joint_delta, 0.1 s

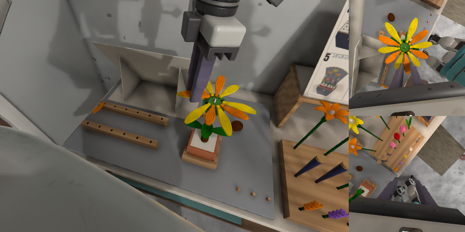R joints 133 68 -104 120 -63 104 104, 335 -300 1103, 0 0 -100, -77 -64 0, 63. L joints 118 30 -99 100 -63 97 18, 406 131 1078, -7 8 -99, -77 -64 0, 21. Torso joints 367. Base. Head 28 50. Camera 137 36 1331, 56 30 -77, 47 -88 0

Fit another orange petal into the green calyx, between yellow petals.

L495501498504496495502479 B500500500
